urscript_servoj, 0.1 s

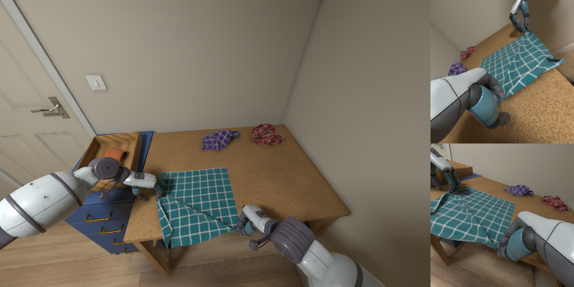R joints -1 37 -18 138 16 -66 44, 412 -139 830, -1 29 -96, 100 3 0, 0, tips 20 51 153, 30 63 155, 6 60 154. L joints 51 56 -52 100 88 -58 -51, 600 247 822, 0 1 -100, -23 97 1, 37, tips 21 -30 153, 30 -87 154, 6 -87 154. Torso joints 524. Base. Head -6 41. Camera 165 -9 1507, 75 -8 -66, -10 -99 0
servoj([-0.0258, 0.6428, -0.3158, 2.4113, 0.2805, -1.1557, 0.7708]) # right
rq_move(255) # right
set_thumb([0.020, 0.051, 0.153]) # right
set_index([0.030, 0.063, 0.155]) # right
set_middle([0.006, 0.060, 0.154]) # right
servoj([0.8866, 0.9782, -0.9064, 1.7473, 1.5432, -1.0114, -0.8814]) # left
rq_move(176) # left
set_thumb([0.021, -0.030, 0.153]) # left
set_index([0.030, -0.087, 0.154]) # left
set_middle([0.006, -0.087, 0.154]) # left
set_torso([0.524])
set_base([0.000, 0.000, 0.0000])
set_head([-0.1009, 0.7203])

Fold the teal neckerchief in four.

servoj([-0.0248, 0.6426, -0.3160, 2.4115, 0.2804, -1.1578, 0.7709]) # right
set_thumb([0.024, 0.078, 0.142]) # right
set_index([0.029, 0.043, 0.147]) # right
set_middle([0.007, 0.054, 0.150]) # right
servoj([0.8870, 0.9785, -0.9059, 1.7431, 1.5454, -1.0145, -0.8849]) # left
rq_move(177) # left
set_thumb([0.021, -0.029, 0.153]) # left
set_index([0.030, -0.086, 0.154]) # left
set_middle([0.006, -0.087, 0.155]) # left
set_base([0.000, 0.000, 0.0002])
